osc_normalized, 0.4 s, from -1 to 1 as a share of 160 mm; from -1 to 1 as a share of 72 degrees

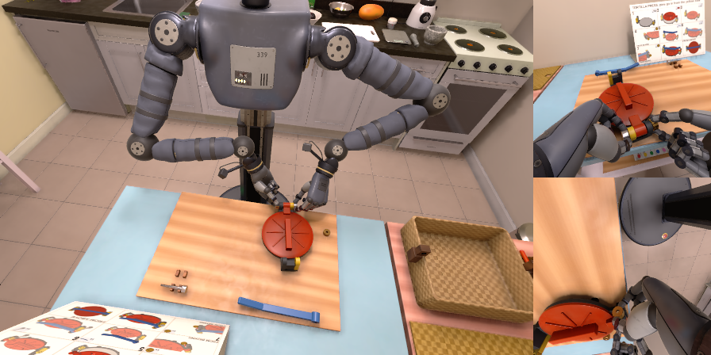R 325 100 43, 67 68 -29, -38 -2 -92, 7, tips 15 31 124, 16 62 125, 7 44 64, -10 42 57, -21 41 52. L 327 172 48, 3 -50 -87, -100 -5 0, 5, tips 15 -33 124, 16 -61 125, 6 -44 66, -10 -41 59, -21 -40 54. Camera 811 55 770, -64 1 -77, -5 100 5

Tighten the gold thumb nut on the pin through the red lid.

[0.003, -0.006, 0.004, -0.017, 0.321, 0.000, 1.00, 0.000, 0.000, 0.000, 0.000, 0.000, 0.000, 0.000, 0.005, -0.006, 0.000, 0.000, 0.000, -0.003, 0.006, -0.005, -0.006, 0.006, -0.004, 0.015, -0.248, 0.007, 1.00, -0.002, 0.010, 0.004, -0.004, -0.006, 0.003, 0.001, -0.007, -0.020, 0.000, -0.001, -0.010, -0.004, -0.008, -0.014]
